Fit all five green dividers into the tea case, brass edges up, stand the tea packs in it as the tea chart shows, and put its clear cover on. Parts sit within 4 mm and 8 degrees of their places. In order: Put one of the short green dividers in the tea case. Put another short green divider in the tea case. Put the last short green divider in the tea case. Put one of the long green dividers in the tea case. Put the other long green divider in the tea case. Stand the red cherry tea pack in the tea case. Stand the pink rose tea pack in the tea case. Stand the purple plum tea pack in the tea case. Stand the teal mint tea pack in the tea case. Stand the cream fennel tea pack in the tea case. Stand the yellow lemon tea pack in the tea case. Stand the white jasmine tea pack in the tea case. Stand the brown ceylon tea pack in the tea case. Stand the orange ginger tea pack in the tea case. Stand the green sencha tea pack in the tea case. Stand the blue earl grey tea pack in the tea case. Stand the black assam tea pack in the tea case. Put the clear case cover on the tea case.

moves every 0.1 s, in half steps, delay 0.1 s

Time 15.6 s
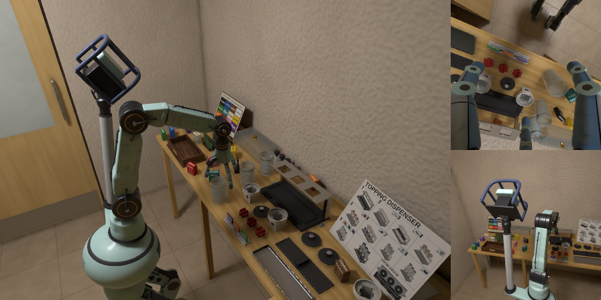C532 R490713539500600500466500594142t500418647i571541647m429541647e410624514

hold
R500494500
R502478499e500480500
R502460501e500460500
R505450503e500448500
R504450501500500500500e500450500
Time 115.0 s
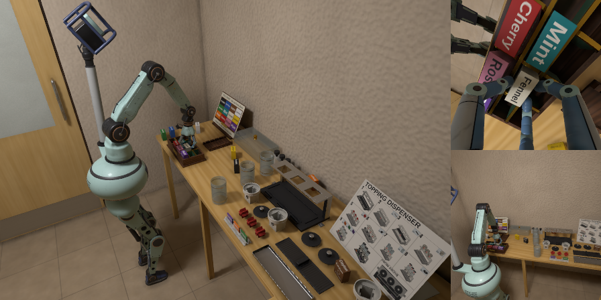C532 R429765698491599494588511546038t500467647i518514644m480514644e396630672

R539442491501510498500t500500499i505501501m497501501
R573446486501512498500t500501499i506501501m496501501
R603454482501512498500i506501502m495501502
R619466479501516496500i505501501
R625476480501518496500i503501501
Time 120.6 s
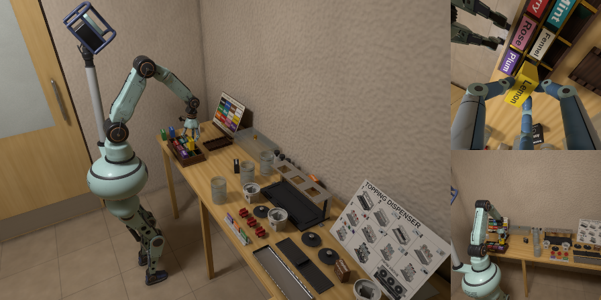C532 R437746681489599494589512544029t500471647i515512644m484512644e391620657

hold
hold
hold
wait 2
R499504502496498495500
R499512504493496491500
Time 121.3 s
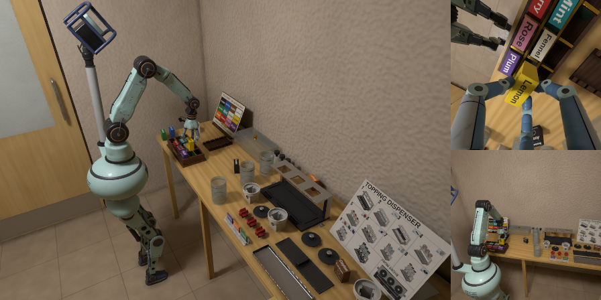C532 R437747681491599494589511544029t500471647i515512645m485512645e391620658

R499526502492496494500
R499540502495498495500
R498550501
R500552500499500498500
R499552498
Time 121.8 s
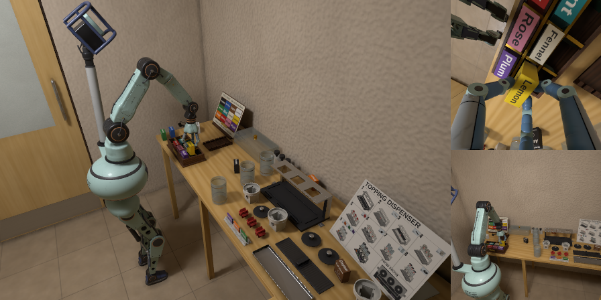C532 R437756681494599489588510545029t500471647i515512645m485512645e394623661

R499550498
R500542500
R500530500
R500516500
hold
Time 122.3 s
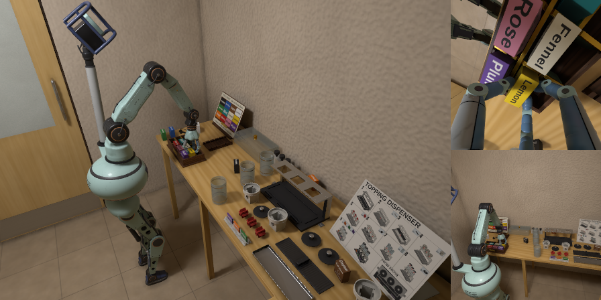C532 R437767681495599489588510546028t500471647i514511644m485512644e401630665

hold
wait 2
Rt500508497i498496498m503496498
R500502500t500503499i499499499m501499499
R502502499t500499500i501501500m499501500
R502498501t500497500i503501500m497502500
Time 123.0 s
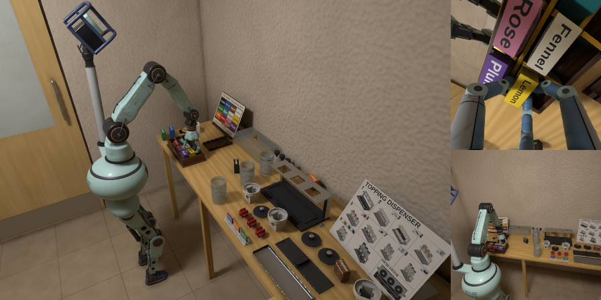C532 R437767681495599489588510546029t500470647i513512643m485512644e401630665

R502476501t500495500i505503501m495502501
R501452502500494500500i512505502m490504501
R500440515503470503500i511503503m491503502
R499442534505444505500t500501500m493502502
R502450560506428507500t500503500i504500501m496501501
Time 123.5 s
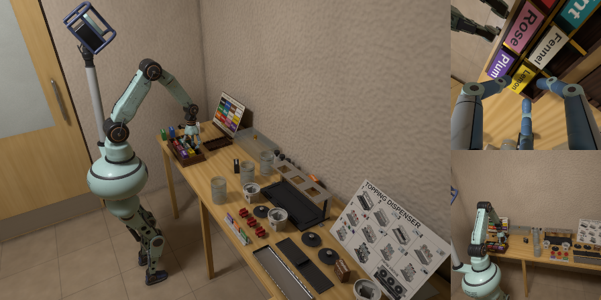C532 R437755685495599491576510564048t500465647i526516646m475516646e394624663

R504460580506422507500i502500500
R504470596506420507500
R504478603505422505500m499500500
R500484606505424505500
R499490606507424504500
